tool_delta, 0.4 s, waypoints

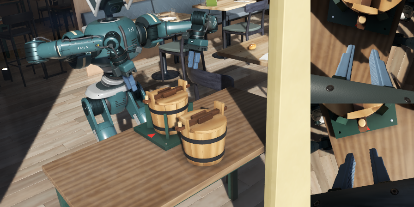R -150 490 1286, 21 97 15, 58 -1 -81, 26. L 118 490 1478, -21 97 -16, -59 1 81, 26. Base. Camera 756, -4 41 91, 99 11 0

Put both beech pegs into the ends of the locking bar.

R459489467500500500500 L459510466500500500500 B500500500
